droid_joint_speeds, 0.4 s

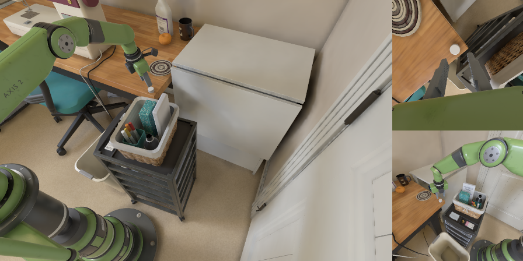R joints -6 80 42 -23 60 -160, 606 40 65, 15 -8 -99, -45 -89 0, 41. Camera 66 -450 679, 52 24 -82, 42 -91 0

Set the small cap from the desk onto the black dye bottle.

[0.01, 0.00, 0.02, 0.02, -0.03, -0.03, 0.60]
